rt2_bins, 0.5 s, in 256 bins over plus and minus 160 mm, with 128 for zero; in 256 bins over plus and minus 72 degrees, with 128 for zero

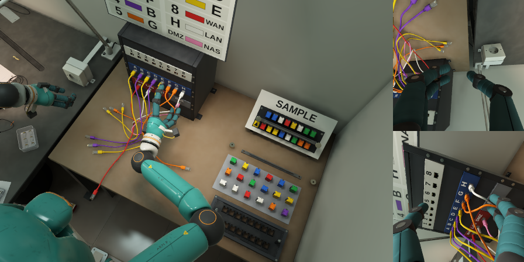R 638 -78 219, 99 17 -1, 5 -34 -94, 115, tips 0 -67 145, 12 66 146, -12 64 147. L 502 254 196, 62 -11 -78, 19 98 1, 31, tips 0 24 145, 12 -23 147, -12 -23 147. Base. Camera 160 -395 1171, 40 17 -90, 46 -89 3

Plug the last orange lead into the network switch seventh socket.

0 111 124 124 128 128 128 22 128 128 128 128 128 128 128 129 128 128 128 128 128 128 128 193 128 128 128 128 128 128 128 128 128 128 128 128
